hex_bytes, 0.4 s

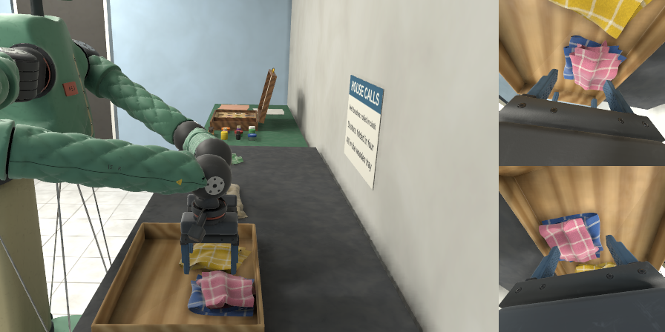R -72 479 836, 0 99 10, -100 0 -3, 86. L -75 477 919, 1 93 -38, 100 0 3, 86. Base. Camera 1431, 1 29 96, 100 -2 0

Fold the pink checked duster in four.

7EF7FF80080080080036F80C7FF801800800800385800800800
